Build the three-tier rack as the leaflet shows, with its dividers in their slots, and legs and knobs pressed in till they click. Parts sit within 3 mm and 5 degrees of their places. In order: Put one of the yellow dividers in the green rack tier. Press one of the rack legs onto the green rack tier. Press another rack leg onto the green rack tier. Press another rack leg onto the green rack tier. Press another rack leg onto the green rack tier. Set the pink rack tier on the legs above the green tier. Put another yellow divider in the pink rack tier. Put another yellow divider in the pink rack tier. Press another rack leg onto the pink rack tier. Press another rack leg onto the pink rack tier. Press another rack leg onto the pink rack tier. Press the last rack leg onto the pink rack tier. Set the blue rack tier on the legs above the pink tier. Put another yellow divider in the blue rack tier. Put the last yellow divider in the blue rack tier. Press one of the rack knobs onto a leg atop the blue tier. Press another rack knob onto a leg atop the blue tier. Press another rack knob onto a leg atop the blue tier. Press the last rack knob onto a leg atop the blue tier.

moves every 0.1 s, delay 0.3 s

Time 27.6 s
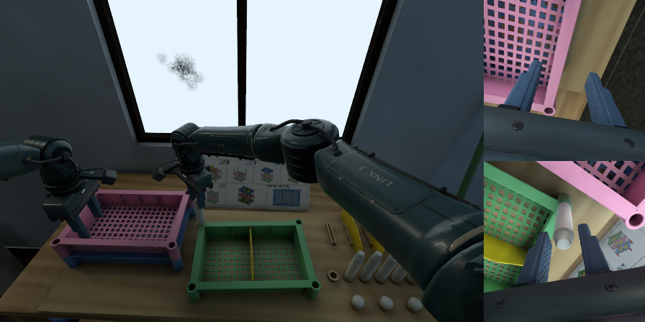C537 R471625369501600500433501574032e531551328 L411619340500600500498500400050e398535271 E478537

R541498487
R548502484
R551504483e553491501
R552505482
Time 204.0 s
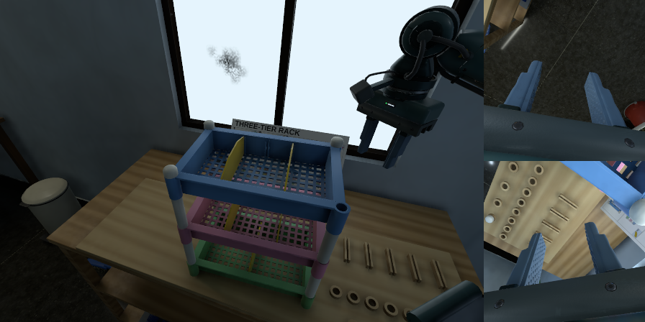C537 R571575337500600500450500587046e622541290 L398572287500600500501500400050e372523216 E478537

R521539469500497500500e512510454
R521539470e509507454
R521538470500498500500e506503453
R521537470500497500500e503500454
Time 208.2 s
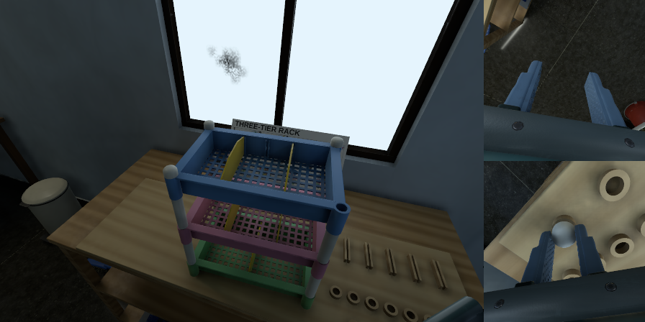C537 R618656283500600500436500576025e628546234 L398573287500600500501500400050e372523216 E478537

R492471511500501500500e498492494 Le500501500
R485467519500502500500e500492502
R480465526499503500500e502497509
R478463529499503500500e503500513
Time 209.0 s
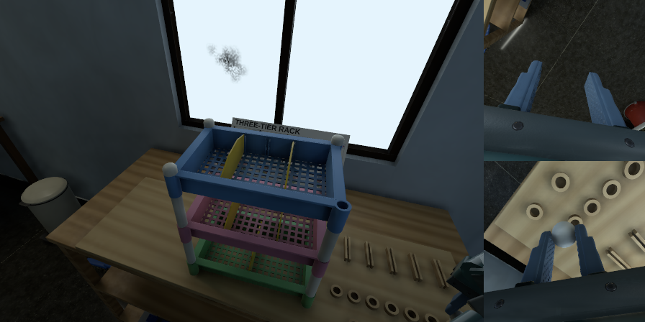C537 R608628298500600500440500580025e628539235 L398572287500600500501500400050e372522216 E478537

R473461522500503500500e504504523
R472460521500503500500e503506528
R472461519500503500500
R471460518500503500500
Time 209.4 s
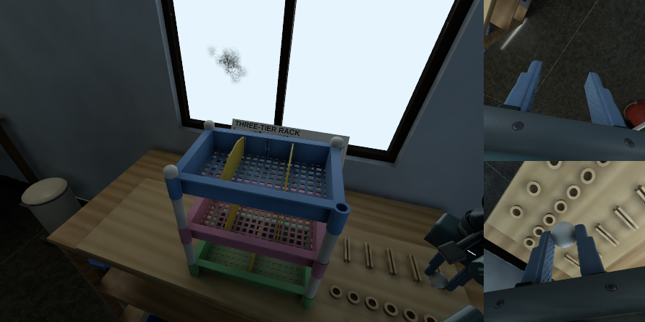C537 R596611309500600500443500582025e630541244 L398572287500600500501500400050e372523216 E478537

R470460516500503500500
R469460513500503501500
R467460509500503501500
R466461504499503500500
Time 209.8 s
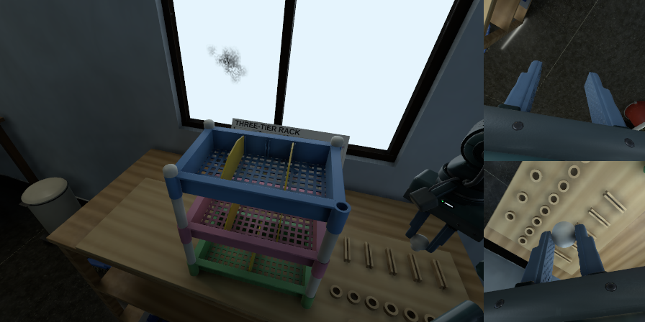C537 R583593317501600500447500585025e631542259 L398572287500600500501500400050e372523216 E478537

R465462500499503500500
R463463497500503500500
R461465494500503500500
R461473489500503500500e478491543
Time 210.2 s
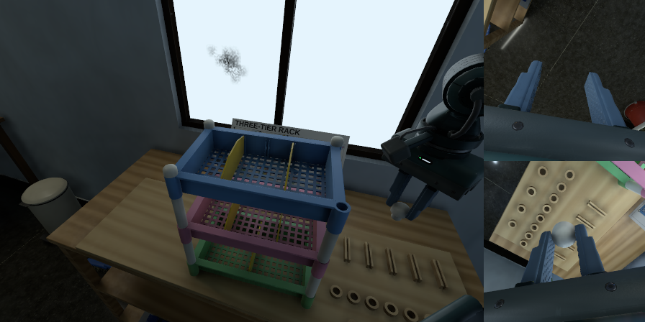C537 R568575319500600500451500587025e627542278 L398572287500600500501500400050e372523216 E478537

R462479486500503501500e477487537
R470488486500503501500
R479494489499502500500
R490498495
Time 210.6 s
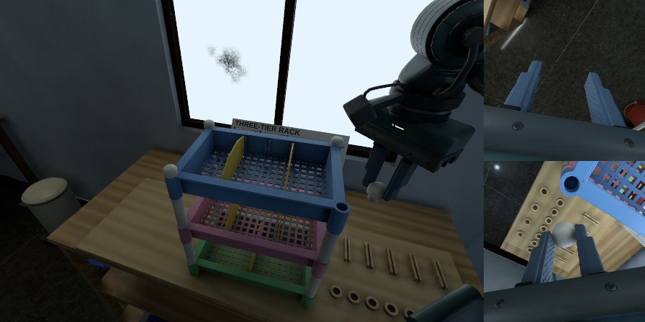C537 R551563314500600501455500589025e618538297 L398572287500600500501500400050e372523216 E478537

hold
R500500500
hold
R500501501
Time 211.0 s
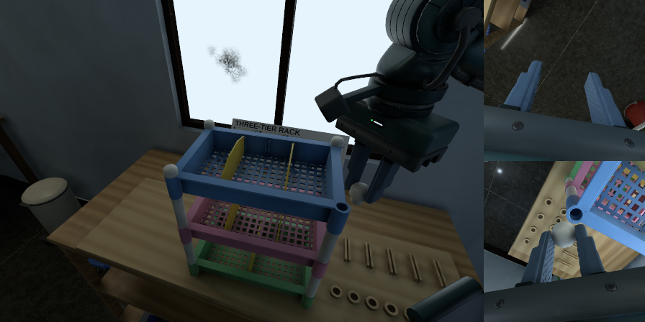C537 R546561312500600500456500590025e613536303 L398572287500600500501500400050e372523216 E478537

R498503503
R496506506
R495509508
R496511508501500501500
R497511505
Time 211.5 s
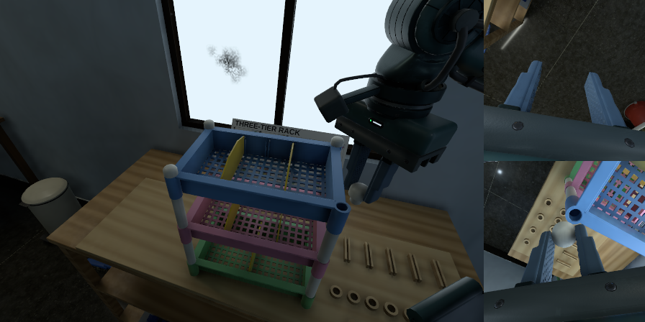C537 R545562313500600500457500590025e613536303 L398572287500600500501500400050e372523216 E478537

R499510501
R500511500
R500512500
R500513500
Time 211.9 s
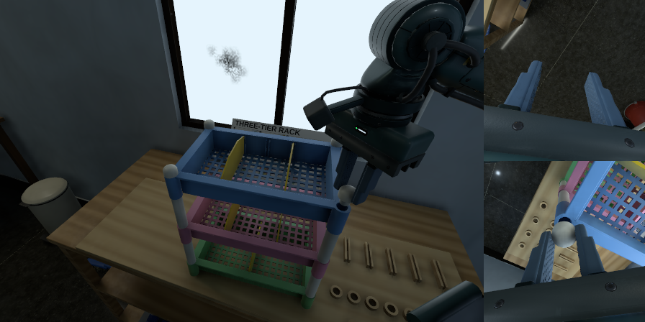C537 R543567315499600501457499590025e613538303 L398572287500600500501500400050e372523216 E478537

R500513500
R500512500
R500515500
R500515500
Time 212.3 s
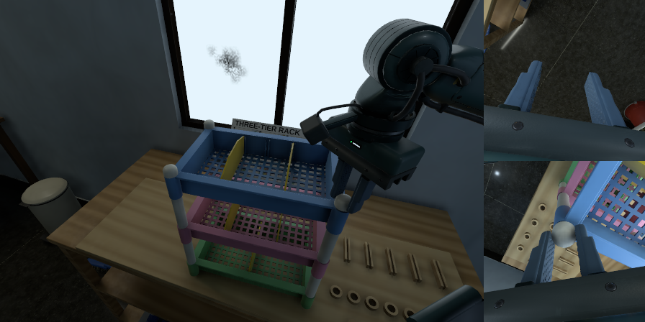C536 R543571316499600501457499590025e614539303 L398572287500600500501500400050e372523216 E478537

hold
hold
R501508500
R501502500498499499510
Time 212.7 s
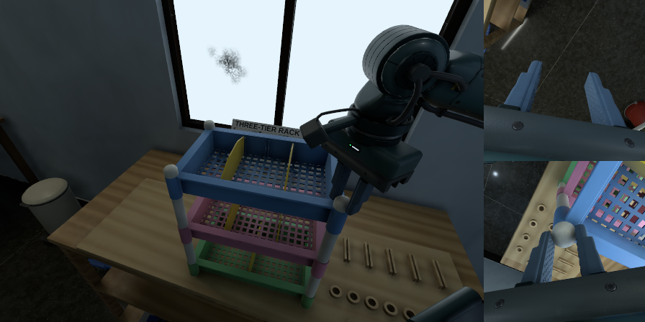C536 R544572316499600502457498590025e614539303 L398573287500600500501500400050e372523216 E478537

R501500500
hold
R500499499
hold
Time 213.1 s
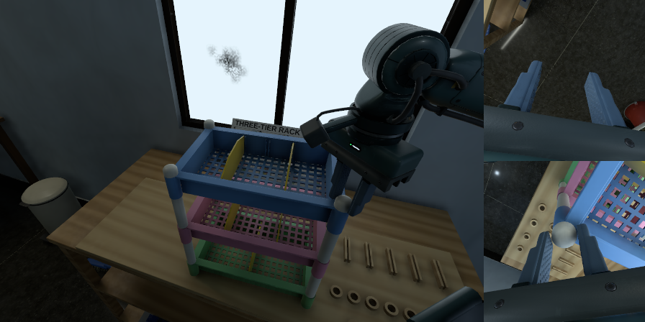C537 R544571315500600500456500590035e614539302 L398572287500600500501500400050e372523215 E478537

R500497500
R500493500
R500488500
R501484500500500500525
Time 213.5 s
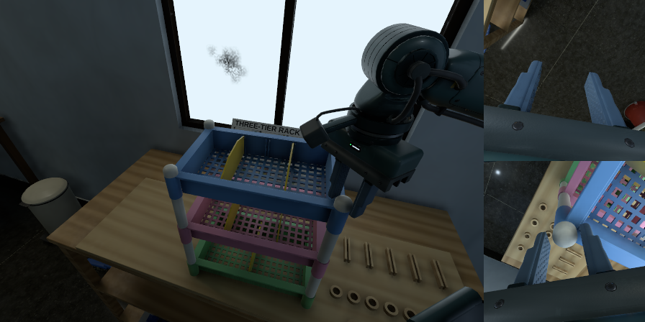C537 R544571315500600500456500590035e614539302 L398572287500600500501500400050e372523216 E478537

R505485498
R512489494
R525493488
R536497483
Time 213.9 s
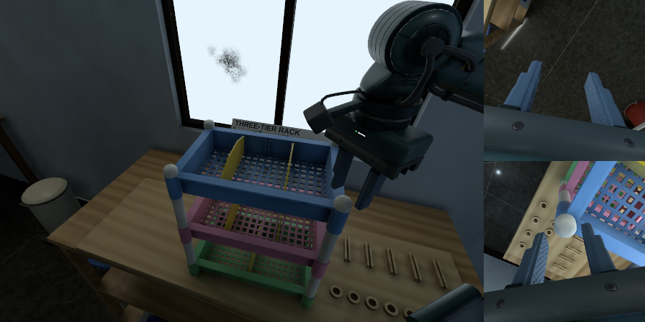C537 R545565315500600500456500590048e613537303 L398572287500600500501500400050e372523216 E478537

R541498480
R540498480
R531498485
R520499490e509503471
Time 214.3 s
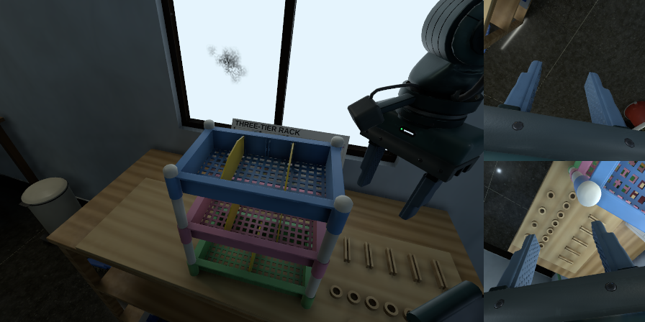C537 R559563308499600500456500590060e623540287 L398572287500600500501500400050e372523216 E478537

R510500495e504500483
R503500499e501498495
hold
hold
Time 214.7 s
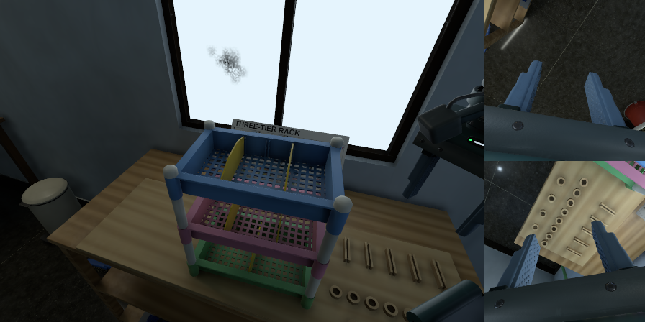C537 R568563303499600500456499590060e628542274 L398573287500600500501500400050e372523216 E478537

hold
hold
hold
hold
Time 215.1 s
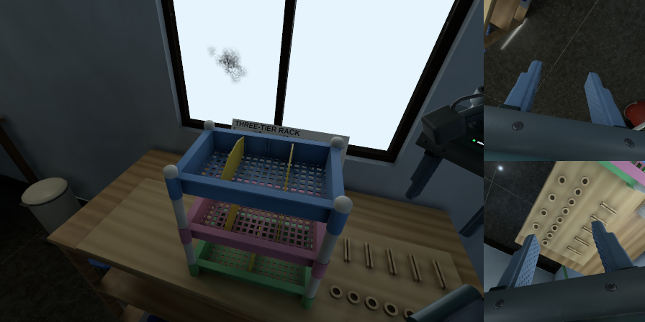C537 R569562303500600500456500590060e628542274 L398573287500600500501500400050e372523216 E478537

hold
hold
hold
hold
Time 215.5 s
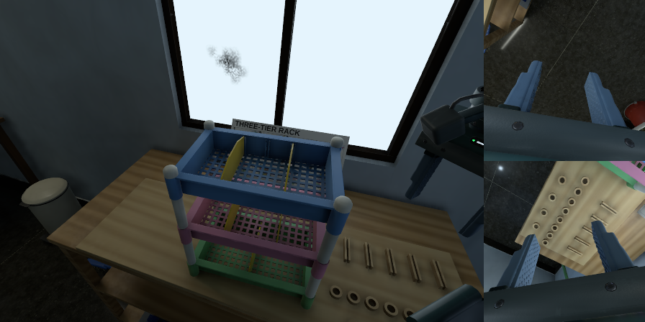C537 R569562303500600500456500590060e628542274 L398573287500600500501500400050e372523216 E478537

hold
hold
hold
hold
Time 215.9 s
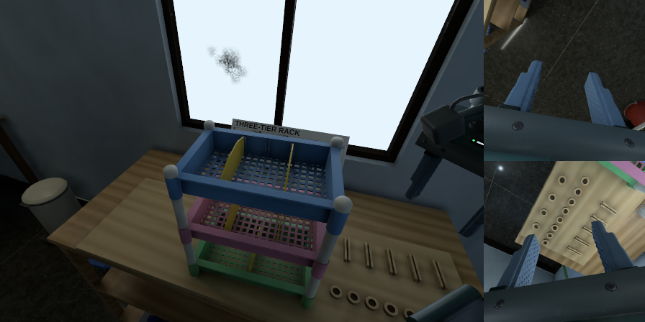C537 R569562303500600500456500590060e628542274 L398573287500600500501500400050e372523216 E478537

done
